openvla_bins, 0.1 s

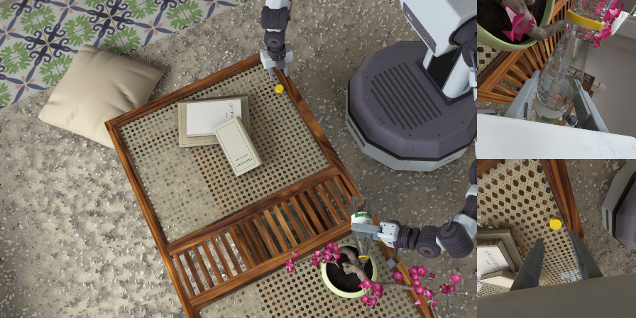R 150 -307 2041, 12 50 86, 95 -30 4, 45. L 368 221 1717, -82 -8 56, -48 -42 -77, 54. Camera 2193, -8 -39 -92

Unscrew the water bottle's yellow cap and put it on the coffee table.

128 128 128 128 128 128 111 128 128 128 128 128 128 124
